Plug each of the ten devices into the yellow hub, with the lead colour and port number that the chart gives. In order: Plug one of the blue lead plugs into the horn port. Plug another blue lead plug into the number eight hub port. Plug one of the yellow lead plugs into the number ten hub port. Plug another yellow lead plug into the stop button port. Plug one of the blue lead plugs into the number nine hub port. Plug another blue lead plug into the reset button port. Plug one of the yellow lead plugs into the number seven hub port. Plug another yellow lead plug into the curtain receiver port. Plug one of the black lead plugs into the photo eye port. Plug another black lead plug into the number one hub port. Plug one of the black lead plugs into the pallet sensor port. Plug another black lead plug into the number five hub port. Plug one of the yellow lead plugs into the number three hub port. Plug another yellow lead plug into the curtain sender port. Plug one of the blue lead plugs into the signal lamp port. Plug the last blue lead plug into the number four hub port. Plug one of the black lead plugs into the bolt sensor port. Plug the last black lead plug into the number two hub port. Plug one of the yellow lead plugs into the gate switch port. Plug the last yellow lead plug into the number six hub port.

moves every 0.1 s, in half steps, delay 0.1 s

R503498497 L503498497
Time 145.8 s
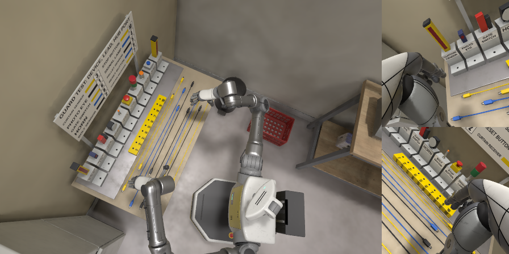C570 R548823400500600500401500513103t509490633i525612635m507613635r489613631e640829404 L471819283500600500599500487104t509510633i525388635m506387635r489387631e506782193

R503494497 L502496496
R503488497e498488501 L502488496e500492503
R500478497e500478500 L502478499e498482504
R502468496e500468500 L503468497e498472504
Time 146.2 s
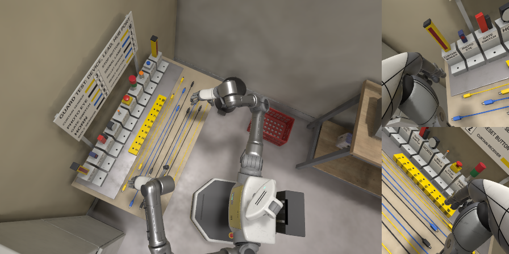C570 R548821400500600500401500513103t509490633i525612635m507613635r489613631e640827404 L471817283500600500599500487104t509510633i525388635m506387635r489387631e506780193

R503460497e500462500 L503462497e500464503
R503452497e498456501 L502454496e501458504
R502448499e496452501 L500448497e501456504
R502450496e496454501 L503450497e500458506
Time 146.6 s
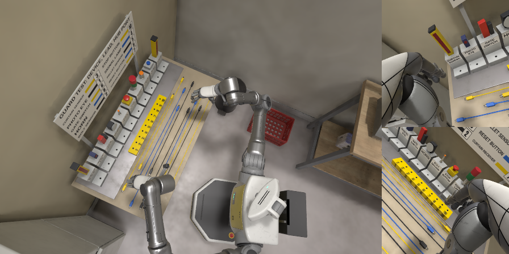C570 R548811400500600500401500513103t509490633i525612635m507613635r489613631e640818404 L471808283500600500599500487104t509510633i525388635m506387635r489387631e506771193

R502452496e498454501 L503452497e500458506
R503454497e498456501 L503454497e500460503
R503458497e500460500 L503458497e498462504
R502458499e500458500 L503458497e498460504
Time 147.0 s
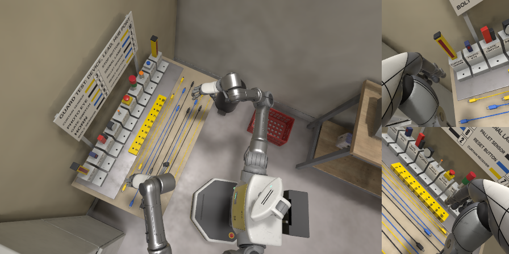C570 R549803400500600500401500513103t509490633i525612635m507613635r489613631e640811404 L471799283500600500599500487104t509510633i525388635m506387635r489387631e506764193

R502456499e500454500 L502456499e498458504
R503450497e498452501 L500452497e501456504
R502456496e500458500 L502458496e500462503
R502458496e498460501 L505458496e500462503
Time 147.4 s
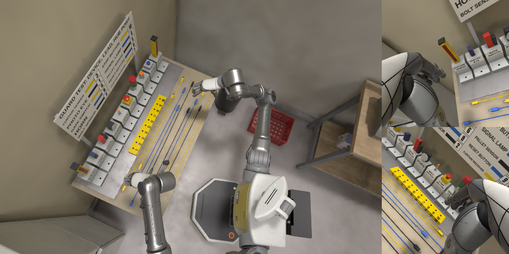C570 R548793400500600500401500513103t509490633i525612635m507613635r489613631e640801404 L471790283500600500599500487104t509510633i525388635m506387635r489387631e506754194

R503458497e500460500 L503458497e498462504
R503456497e500456500 L502456499e498460504
R503456497e500454500 L503456497e498458504
R502452496e498452501 L502452496e500456503
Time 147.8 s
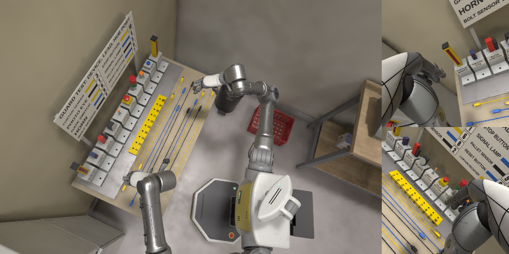C570 R548783400500600500401500513103t509490633i525612635m507613635r489613631e640790404 L471780283500600500599500487104t509510633i525388635m506387635r489387631e506743194

R502454496e498454501 L502454496e500458503
R503456497e500458500 L503458497e498460504
R503454497e500456500 L503456497e498458504
R503452497e498452501 L503452497e498456504
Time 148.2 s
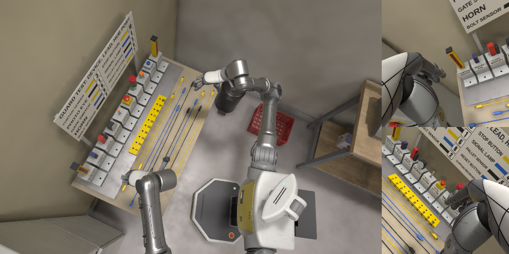C570 R548774400500600500401500513103t509490633i525612635m507613635r489613631e640781404 L471770283500600500599500487104t509510633i525388635m506387635r489387631e506734193

R502452496e500452500 L502452496e500456503
R502456496e500456500 L502456496e498460504
R503460497e500458500 L503460497e498462504
R503468497e502466499 L503470497e498466504
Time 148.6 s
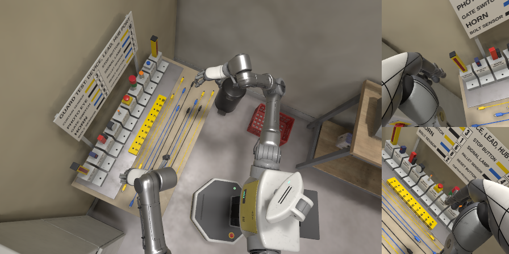C570 R548766400500600500401500513103t509490633i525612635m507613635r489613631e640773404 L471762283500600500599500487104t509510633i525388635m506387635r489387631e506726193

R503478497e502476499 L503480497e498478504
R503488497 L502488496
hold
hold
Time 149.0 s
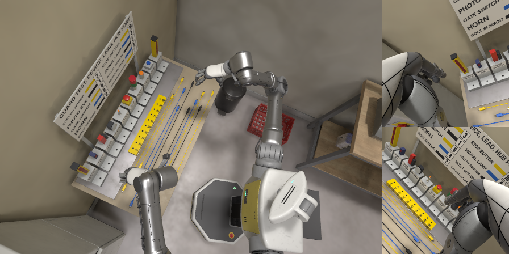C570 R549762400500600500401500513103t509490633i525612635m507613635r489613631e640769404 L471759283500600500599500487104t509510633i525388635m506387635r489387631e506721193

hold
R502496496
hold
B501497498
B504489493
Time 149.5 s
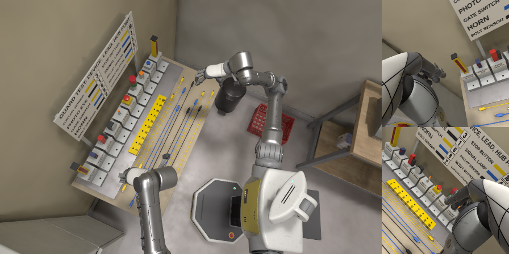C570 R549762400500600500401500513103t509490633i525612635m507613635r489613631e641768404 L471758283500600500599500487104t509510633i525388635m506387635r489387631e506721194

B507479487
B510469481
B513461476
B516454472
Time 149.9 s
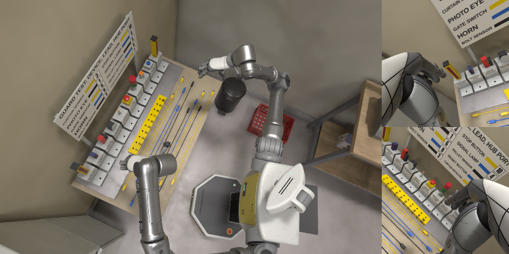C570 R553762413500600500402500517103t509490633i525612635m507613635r489613631e644768412 L470758299500600500598500483104t509510633i525388635m506387635r489387631e502721206

B517448468
B518444466
B518444465
B518444465
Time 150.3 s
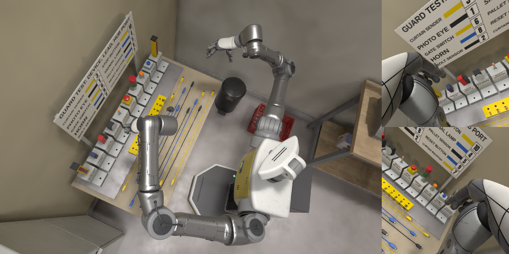C570 R567762448500600500404500528103t509490633i525612635m507613635r489613631e659769438 L472758345500600500596500472104t509510633i525388635m506387635r489387631e493721250

B517447467
B515451470
B513457473
B512465478
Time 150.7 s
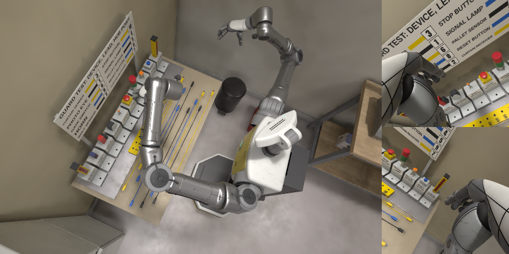C570 R581763472500600499407500536103t509490633i525612635m507613635r489613631e669768452 L477759377500600499593500464104t509510633i525388635m506387635r489387631e491721277

B509474484
B505484490
L500498490
hold
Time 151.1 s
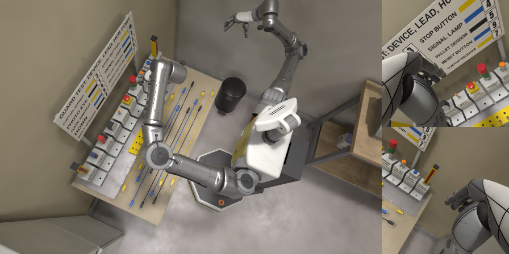C570 R588762484500600499408500540103t509490633i525612635m507613635r489613631e678768462 L481758393500600499592500460104t509510633i525388635m506387635r489387631e490721296

hold
hold
hold
hold
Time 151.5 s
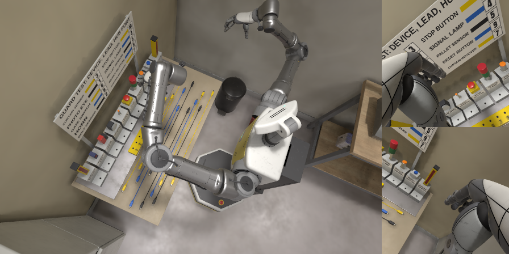C570 R588762483500600500408500540103t509490633i525612635m507613635r489613631e678768462 L481758392500600500592500460104t509510633i525388635m506387635r489387631e490721297

hold
hold
hold
hold
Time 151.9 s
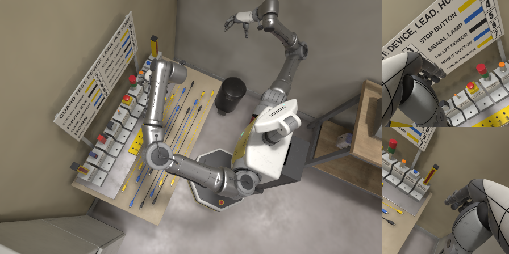C570 R588762483500600500408500540103t509490633i525612635m507613635r489613631e678768462 L481758393500600500592500460104t509510633i525388635m506387635r489387631e490721296

E503501
E521504
E551508
R502498497 L502498497 E583513
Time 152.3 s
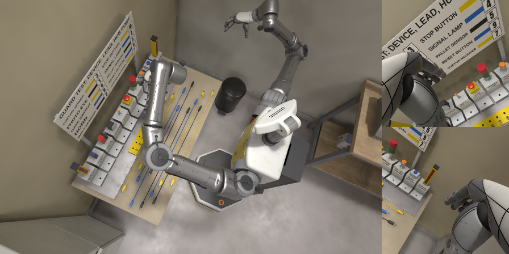C570 R588762483500600500408500540103t509490633i525612635m507613635r489613631e678768462 L481758392500600500592500460104t509510633i525388635m506387635r489387631e490721296

E603517
E603517
E583514
hold
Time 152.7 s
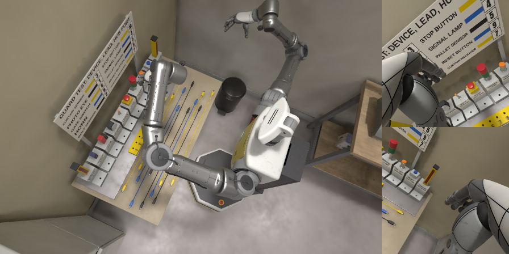C570 R588762483500600500408500540103t509490633i525612635m507613635r489613631e678768462 L481758392500600500592500460104t509510633i525388635m506387635r489387631e490721296

hold
hold
hold
hold
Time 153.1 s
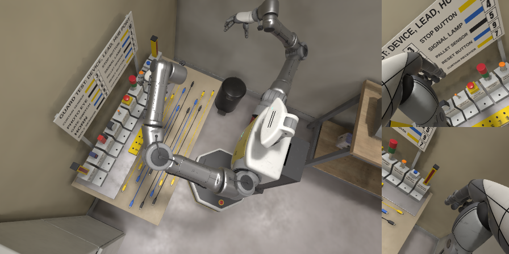C570 R588762483500600500408500540103t509490633i525612635m507613635r489613631e678768462 L481758392500600500592500460104t509510633i525388635m506387635r489387631e490721296

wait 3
Li498500500m499510500r500504501
Li495500500m499537491r499525499
Li493500500m499559467r499561478
Li494500500m501551450r500563450
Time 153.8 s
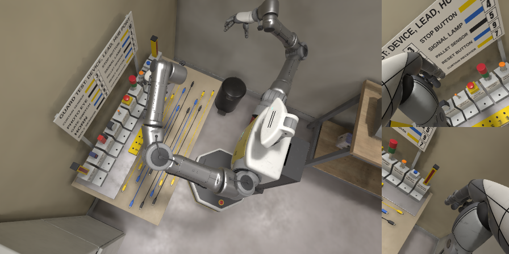C570 R588762483500600500408500540103t509490633i525612635m507613635r489613631e678768462 L481758392500600500592500460087t509510633i520388635m506426625r487417629e490721296

Li496500500m501527460r502540444
Lm501507478r502510462
Lm501501491r501500486
Lm500500495r500500496
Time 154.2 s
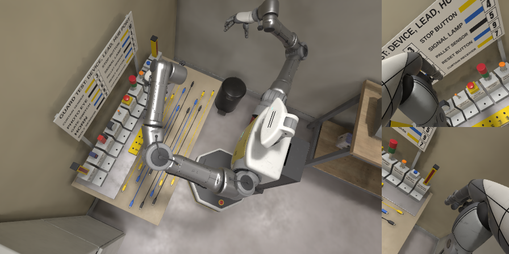C570 R588762483500600500408500540103t509490633i525612635m507613635r489613631e678768462 L481758392500600500592500460073t509510633i516389635m507453582r489457573e490721296

Lr500500499
Ri498500500m499490500r500496501
Ri495500500m498463491r499475498
Ri493500500m499441467r499439478
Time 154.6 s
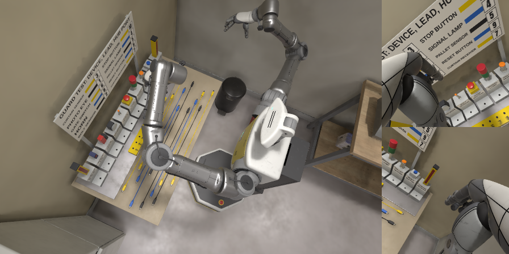C570 R588762483500600500408500540099t509490633i523612635m505598634r488605632e678768462 L481758392500600500592500460073t509510633i516390635m506453580r489457572e490721296

Ri494500499m501449450r500437450
Rr502461445
Rr502490462
Rm501498492r501500486
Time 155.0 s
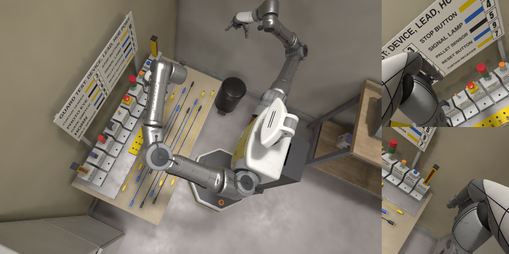C570 R588762483500600500408500540072t509490633i517608636m506548586r489543580e678768462 L481758392500600500592500460073t509510633i516390635m506453580r489457572e490721296

Rm500499495r500500496
hold
L504502498503500497500
L506510504509498492500
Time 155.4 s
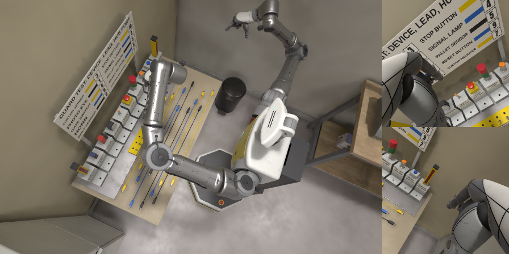C570 R588762483500600500408500540071t509490633i517608636m506547580r489543572e678768462 L481759393501600500592499460073t509510633i516390635m506453580r489457572e490722296

L510518509515496485500e491522493
L514526513523496477500e487528486
L521532519532494469500e483538481
L527536523539488459500e479550472
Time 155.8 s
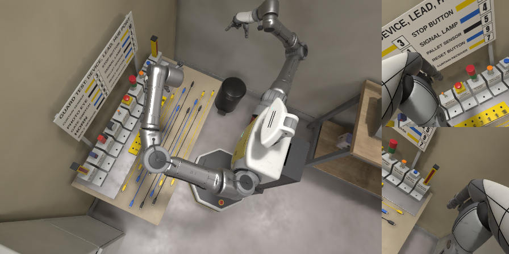C570 R588762483500600500408500540071t509490633i517608636m506547580r489543572e678768462 L484763396514598513592492462073t509510633i516390635m506453580r489457572e488725294

L533532525545484448500e478562468
L533524525551478437500e477570457
L531514522556472426500e479576450
L524502516558466417500e482586447
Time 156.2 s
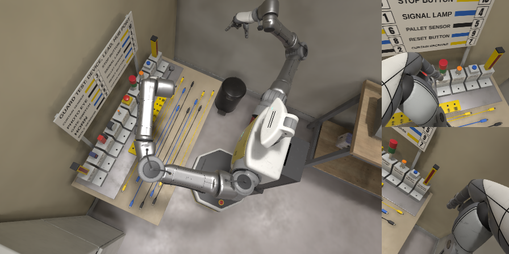C570 R588762483500600500408500540071t509490633i517608636m506547580r489543572e678769462 L492769404545575548589467469073t509510633i516390635m506453580r489457572e484737287

L509490507558460406500e486592443
L489478494557454395500e491598434
L464470481560450385500e499600426
L436470462559446379500e507602421
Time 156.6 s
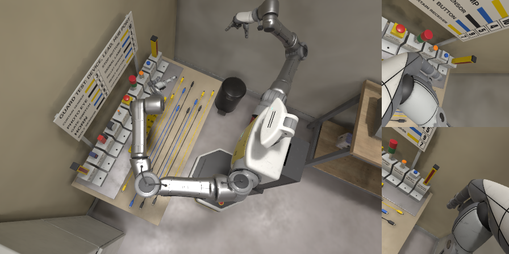C570 R588762483500600500408500540071t509490633i517608636m506547580r489543572e678769462 L491762407551499586551420468073t509510633i516390635m506453580r489457572e481759270

L404480439559442373500e516602419
L379500415557438369500
L358526391558436366500
L350554368562434369500
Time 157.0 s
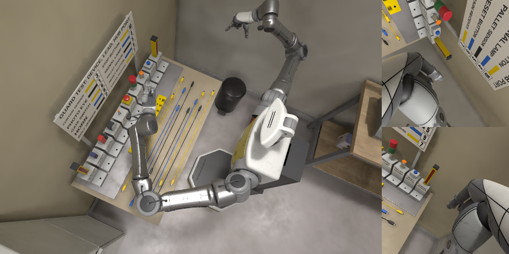C570 R588762483500600500408500540071t509490633i517608636m506547580r489543572e678769462 L463759390478445581487420442073t509510633i516390635m506453580r489457572e485776251

L353588345563432373500
L367620326564428379500e555584420
L386646309562424386500e558570423
L415660299561420398500e561558424
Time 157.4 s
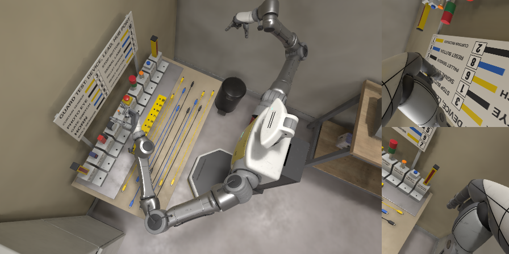C570 R588762483500600500408500540071t509490633i517608636m506547580r489543572e678769462 L430784353407476528478476406073t509510633i516390635m506453580r489457572e496792233

L447670294557418410500e561546428
L478668296551416422500e559536436
L507660303545416433500e556528442
L533646316539418444500e552520448
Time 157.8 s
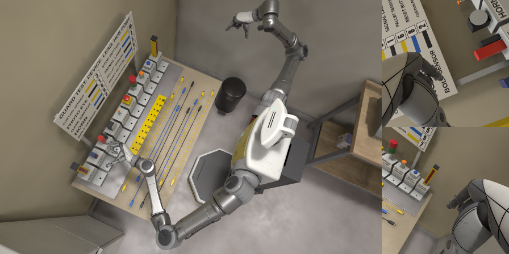C570 R588762483500600500408500540071t509490633i517608636m506547580r489543572e678769462 L423818313407529478526510404073t509510633i516390635m506453580r489457572e506798221

L550628331531424454500e548516455
L559610347523430462500e544510461
L562590369515436470500e535508470
L560568392509446476500e527506477
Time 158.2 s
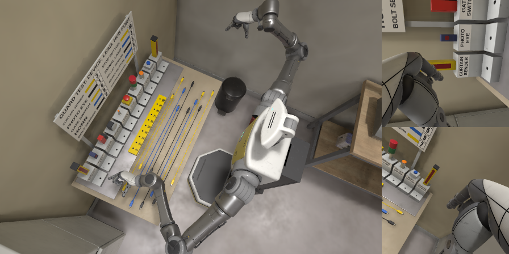C570 R588762483500600500408500540071t509490633i517608636m506547580r489543572e678768462 L436848274447565445577511437073t509510633i516390635m506453580r489457572e519801207

L555552414506456482500e523504482
L544536435503466488500e517502488
L530522459501478493500e508502494
L517510478498488496500
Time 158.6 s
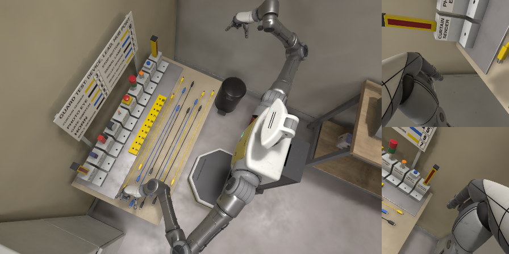C570 R588762483500600500408500540071t509490633i517608636m506547580r489543572e678768462 L446857259467571437591505458073t509510633i516390635m506453580r489457572e524801203

hold
L502498499500498500500
hold
hold
